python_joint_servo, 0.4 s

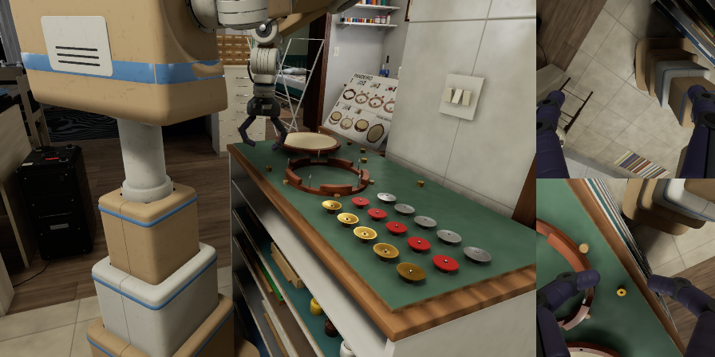R joints 103 23 -123 134 -61 -10 88, 249 -203 998, -1 0 -100, -29 96 0, 45, tips 0 -34 136, 0 28 130. L joints -10 146 23 126 -53 44 -111, 293 342 1243, 0 0 -100, 0 -100 0, 126, tips 0 75 146, 0 -74 147. Torso joints 642. Base. Camera -533 -633 1290, 81 43 -40, 47 -88 3
right.servo_j([1.801, 0.402, -2.153, 2.347, -1.062, -0.173, 1.537])
right.gripper.move(0.045)
right.move_thumb(0.000, -0.034, 0.136)
right.move_index(0.000, 0.028, 0.130)
left.servo_j([-0.168, 2.553, 0.405, 2.195, -0.921, 0.774, -1.940])
left.gripper.move(0.126)
left.move_thumb(0.000, 0.075, 0.146)
left.move_index(0.000, -0.074, 0.147)
torso.move(0.642)
base.move(0.000, 0.000, 0.000)

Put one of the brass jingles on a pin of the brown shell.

right.servo_j([1.682, 0.903, -2.201, 2.452, -1.149, -0.366, 1.071])
right.gripper.move(0.047)
right.move_thumb(0.000, -0.032, 0.130)
right.move_index(0.000, 0.031, 0.130)
left.servo_j([-0.169, 2.553, 0.405, 2.195, -0.921, 0.773, -1.939])
